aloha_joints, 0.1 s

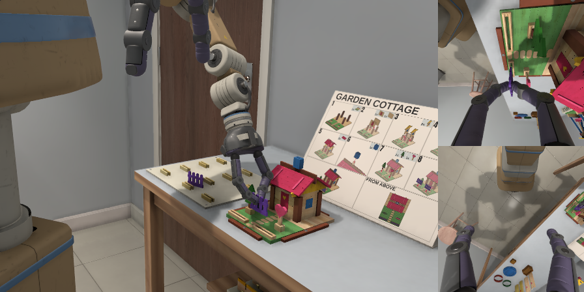R joints 131 -1 -108 93 -69 39 95, 346 -50 386, 0 0 -100, 0 100 0, 126, tips 0 -74 146, 0 74 147. L joints 59 76 -109 108 -12 -9 -20, 333 364 72, 40 -35 -85, 60 80 -5, 0, tips 0 7 145, 0 -7 146. Torso joints 626. Base. Camera 536 -445 417, -32 91 -28, 94 34 3
[1.024, 1.327, -1.899, 1.879, -0.218, -0.150, -0.355, 0.00, 0.000, 0.007, 0.145, 0.000, -0.007, 0.146, 2.278, -0.022, -1.881, 1.624, -1.202, 0.684, 1.664, 1.00, 0.000, -0.074, 0.146, 0.000, 0.074, 0.147, 0.626, 0.000, 0.000, 0.000]

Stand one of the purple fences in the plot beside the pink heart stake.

[1.010, 1.250, -1.891, 1.817, -0.209, -0.157, -0.332, 0.00, 0.000, -0.018, 0.129, 0.000, 0.031, 0.119, 2.278, -0.022, -1.880, 1.625, -1.202, 0.684, 1.665, 1.00, 0.000, -0.074, 0.146, 0.000, 0.074, 0.147, 0.626, 0.000, 0.000, 0.000]
